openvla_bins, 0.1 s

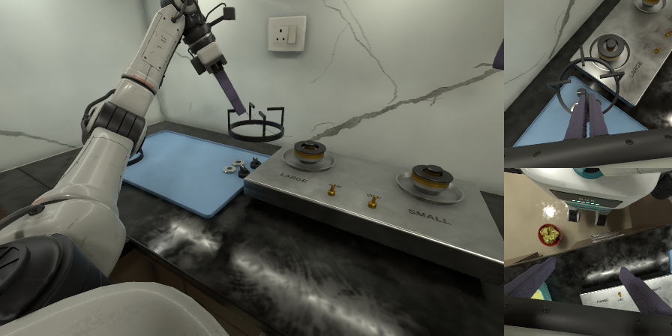R 173 -34 60, 0 88 48, -59 -39 71, 128. L -33 -158 605, 46 72 51, 24 46 -86, 6. Base. Head 54 29. Camera 353, 0 -88 -48

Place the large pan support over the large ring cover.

128 128 128 128 128 128 255 145 124 121 128 128 128 1 128 128 128 128 128
